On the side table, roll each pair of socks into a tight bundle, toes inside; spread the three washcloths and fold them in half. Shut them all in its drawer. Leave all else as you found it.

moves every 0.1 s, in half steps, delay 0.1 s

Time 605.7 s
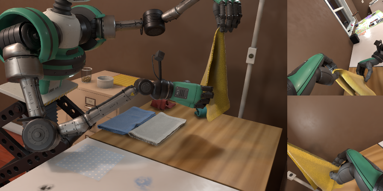C520 R555576483566517573574500433013t515531624i521560625m504557625r487554622l472559609e432605443 L565527500504594466490534594000t516458623i520442625m504446623r487447622l472445609e512534586

Rt500504500i500495500m500495500r500495500l500495500
Rt500504500i500495500m500495500r500496500l500495500
Rt500504500i500495500m500495500l500495500
Rt500505500i500495500m500495500l500495500
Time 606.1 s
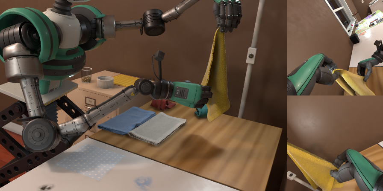C520 R555576483566517573574500433003t515535624i521555626m504551626r487548622l472553609e432605443 L565527500504594466490534594000t516458623i520442625m504446623r487447622l472445609e512534586

Rt500506500i500494499
Rt500507499i500493498
Rt500508498i500495498m500496498
Rt501517495i499490497m500493497
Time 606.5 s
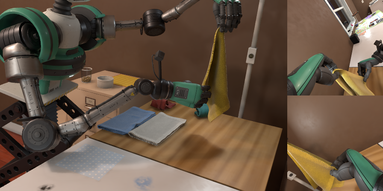C520 R555576483566517573574500433001t515535626i522552626m504550627r487547622l472549609e432605443 L565527500504594466490534594000t516458623i520442625m504446623r487447622l472445609e512534586

Rt502524491i498486495m501491495
Rt502526490i498485494m501491495
Ri498485494
hold
hold
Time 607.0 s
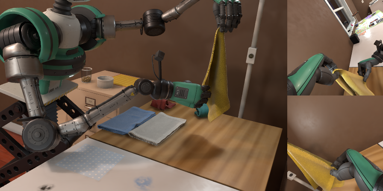C520 R555576483566517573574500433000t515535625i520552626m504549627r487547622l472549609e432605443 L565527500504594466490534594000t516458623i520442625m504446623r487447622l472445609e512534586

hold
R490492492491498504500 L497500503500494502500
R482486484483496508500 L496502507502490501500
R481482480481494509500 L494502508502488501500e496498526
R481482480481494509500 L494504508502488501500
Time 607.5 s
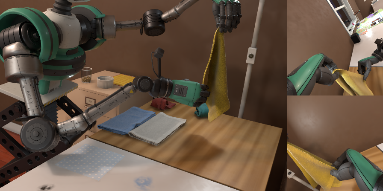C520 R553575481565524572575498434000t514535625i520552626m504549626r487547622l472549609e432603439 L565527501504594467487533593000t516458623i520442625m504446623r487447622l472445609e512534588

R481484482481496509500 L494506508502488501500
R482484484481496509500 L496508507504488501500
R482484484481496509500 L496508507504488501500
R482484484481496509500 L494508508502488501500
